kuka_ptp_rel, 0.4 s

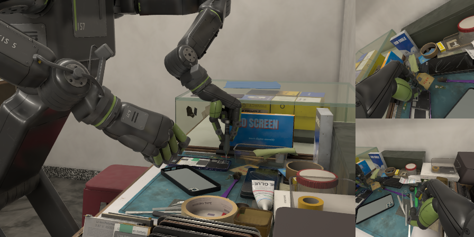R joints 105 86 -145 124 31 -6 92, 370 -243 135, 0 65 -76, 100 0 0, 16, tips 17 25 107, 17 69 108, 6 44 74, -10 40 66, -21 39 59. L joints 91 15 -125 113 -137 83 -39, 435 62 95, 7 -6 -100, -90 -44 -4, 2, tips 17 -34 124, 16 -56 126, 6 -45 62, -10 -44 55, -20 -38 54. Torso joints 450. Base. Camera 609 -901 349, -29 93 -21, 95 30 -1

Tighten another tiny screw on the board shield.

R: PTP_REL {A1 -0.06, A2 0.00, A3 0.11, A4 0.10, A5 -0.07, A6 -0.14, A7 0.08}
R: GRIP(16.3)
L: PTP_REL {A1 -8.47, A2 -8.66, A3 12.27, A4 -19.90, A5 22.12, A6 20.50, A7 24.64}
L: GRIP(0.0)
